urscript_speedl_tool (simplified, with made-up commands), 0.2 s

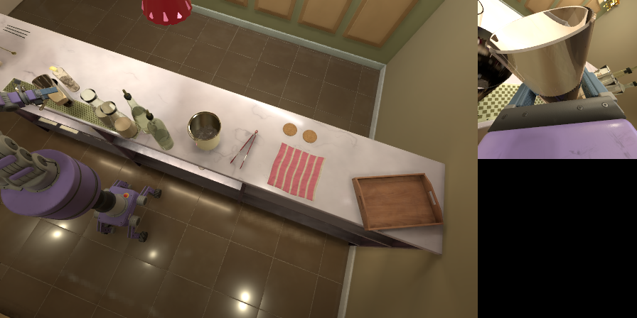R -989 1117 796, 78 30 55, 51 -81 -28, 81. Base. Camera 1339, 5 94 34, 100 -5 0

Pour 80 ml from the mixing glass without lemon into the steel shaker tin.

speedl(in_tool([-0.002, 0.007, -0.005, 0.00, 0.00, 0.00]), a=5)
rq_move(63)
set_base([0.000, 0.000, 0.00])
